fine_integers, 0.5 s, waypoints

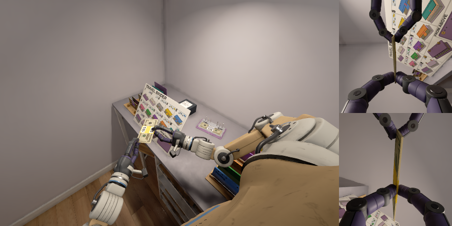R 435 -269 229, 90 43 3, -2 -3 100, 0, tips 0 -5 146, 0 8 146. L 431 -174 230, 65 -76 -2, -4 -1 -100, 0, tips 0 6 145, 0 -6 146. Base. Head -40 39. Camera 80 -58 669, 59 -50 -63, -65 -76 0
43533,-26879,22928,9577,14994,15614,0,0,-475,14559,0,777,14642,43063,-17355,22998,-7139,18293,-18190,0,0,594,14470,0,-583,14575,0,0,0,-7013,6811

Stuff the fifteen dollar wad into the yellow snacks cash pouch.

43549,-26925,22935,9579,14985,15611,2763,0,-2411,14589,0,2058,14660,43057,-17297,22971,-7154,18236,-18160,0,0,-2250,12486,0,3603,11207,-64,0,-1,-6991,6810
